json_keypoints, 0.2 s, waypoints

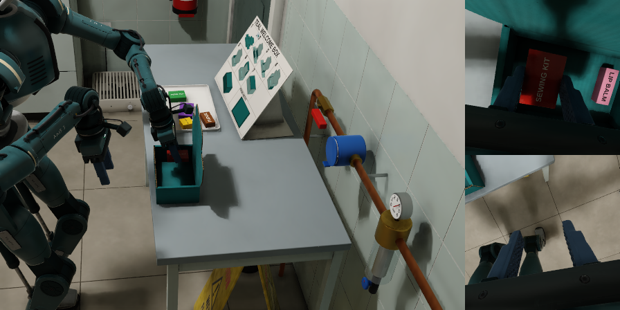R 332 -270 1025, 21 0 -98, 0 -100 0, 50. L 487 49 850, 34 4 -94, 13 -99 0, 43. Base. Camera 561 -1388 1948, 5 80 -60, 100 -1 7
{"right": {"points": [306.5, -269.7, 1142.1, 332.0, -235.2, 1024.7, 331.8, -305.4, 1025.0]}, "left": {"points": [446.5, 44.5, 962.5, 490.9, 17.9, 849.7, 482.9, 80.9, 849.5]}, "base": [0.0, 0.0, 0.000]}

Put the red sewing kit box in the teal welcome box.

{"left": {"points": [446.3, 44.6, 929.4, 490.6, 20.2, 816.7, 483.2, 78.6, 816.5]}}
